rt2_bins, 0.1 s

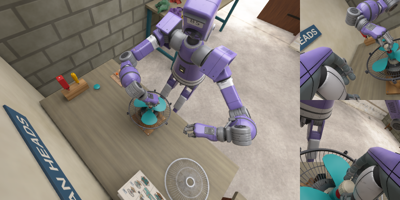R 398 31 236, 0 0 -100, -76 65 0, 22, tips 16 28 124, 24 65 125, 6 65 125, -11 43 55. L 420 322 350, 15 -27 -95, -47 83 -31, 28, tips 15 -25 124, 24 -69 125, 6 -68 125, -10 -40 66. Base. Camera 760 291 1040, -41 -30 -86, -70 71 8

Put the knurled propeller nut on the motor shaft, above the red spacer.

0 128 128 125 128 128 128 236 128 128 128 128 128 128 128 128 128 128 128 128 128 128 128 128 128 128 180 128 128 128 128 128 128 128 128 128 128 128 128 128 128 128
